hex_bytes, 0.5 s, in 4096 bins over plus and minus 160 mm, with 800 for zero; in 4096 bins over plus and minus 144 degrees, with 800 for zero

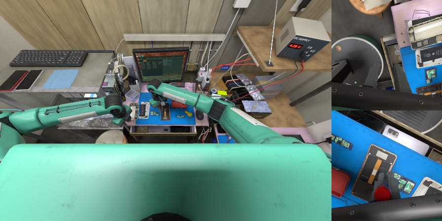R -35 687 395, 13 97 -19, -81 -1 -59, 6. L -235 629 273, -1 100 0, 42 1 91, 27. Base. Head 0 60. Camera 765, 0 87 50, 100 0 0

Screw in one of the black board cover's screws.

71D7517C88E38014CBFFE800800800800800800C17800800800800800
